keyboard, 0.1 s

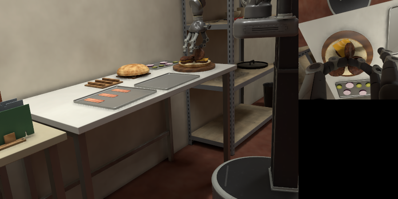R 298 268 2016, 0 100 0, -82 0 -57, 0, tips 0 -14 157, 30 95 176, 0 9 159, -30 94 176. Base. Camera 1252, -2 28 96, 100 8 0

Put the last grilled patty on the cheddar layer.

> d7 f4 w5
